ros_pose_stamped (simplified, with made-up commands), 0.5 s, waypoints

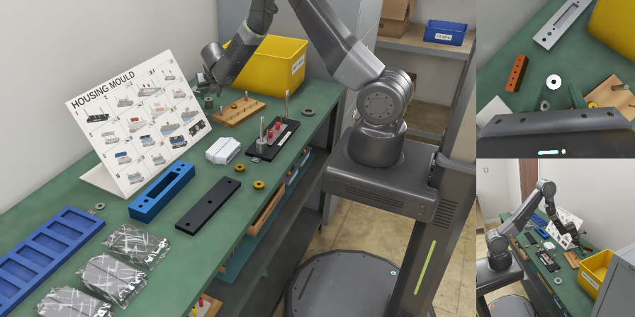R 679 -134 65, 37 -38 -85, -72 -70 1, 48. Base. Camera -60 1014 761, 39 -71 -59, -88 -47 -2
pose: {position: {x: 0.6793, y: -0.1341, z: 0.0646}, orientation: {x: 0.886, y: -0.372, z: 0.253, w: 0.109}}
gripper: {position: 0.0483}
base: {forward: 0.0000, left: 0.0000, turn_left: 0.000}

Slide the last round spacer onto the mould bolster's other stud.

pose: {position: {x: 0.6955, y: -0.1463, z: 0.0300}, orientation: {x: 0.888, y: -0.369, z: 0.252, w: 0.104}}
